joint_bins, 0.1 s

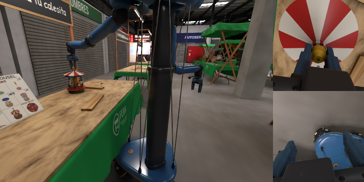R joints 96 -1 95 0 -94 4, 42 -562 816, 0 0 -100, -98 18 0, 94. L joints 32 60 32 0 -93 -58, 633 562 1023, 0 0 -100, -44 -90 0, 29. Torso joints 753. Base. Camera -839 506 1168, 87 -39 -28, -41 -91 1

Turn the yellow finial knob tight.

128 128 128 128 128 128 255 128 126 132 128 127 82 48 128 128 128 128
